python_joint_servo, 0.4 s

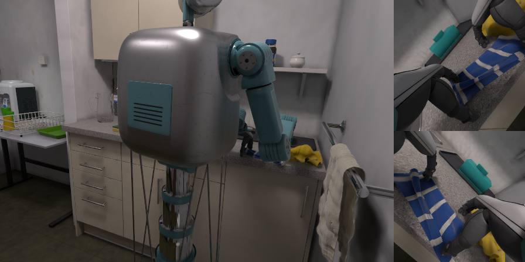R joints 11 16 -5 97 22 -67 -8, 479 -256 308, 0 0 -100, 97 24 0, 88, tips 15 -7 123, 21 95 126, 4 97 125. L joints 47 -7 -81 70 7 -77 79, 445 -99 308, 1 0 -100, -100 2 -1, 87, tips 15 2 124, 21 -97 125, 4 -103 125. Torso joints 462. Base. Camera -694 -509 706, 82 52 -25, 54 -84 5
right.servo_j([0.188, 0.279, -0.089, 1.689, 0.380, -1.167, -0.132])
right.gripper.move(0.088)
right.move_thumb(0.015, -0.007, 0.123)
right.move_index(0.021, 0.095, 0.126)
right.move_middle(0.004, 0.097, 0.125)
left.servo_j([0.823, -0.114, -1.415, 1.225, 0.116, -1.352, 1.374])
left.gripper.move(0.087)
left.move_thumb(0.015, 0.002, 0.124)
left.move_index(0.021, -0.097, 0.125)
left.move_middle(0.004, -0.103, 0.125)
torso.move(0.462)
base.move(0.000, 0.000, 0.000)

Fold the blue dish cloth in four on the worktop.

right.servo_j([0.180, 0.282, -0.086, 1.692, 0.384, -1.162, -0.135])
right.gripper.move(0.084)
right.move_thumb(0.015, -0.004, 0.124)
right.move_middle(0.004, 0.096, 0.125)
left.servo_j([0.817, -0.112, -1.416, 1.228, 0.116, -1.355, 1.376])
left.gripper.move(0.083)
left.move_thumb(0.015, 0.003, 0.124)
left.move_index(0.021, -0.096, 0.125)
left.move_middle(0.004, -0.095, 0.125)
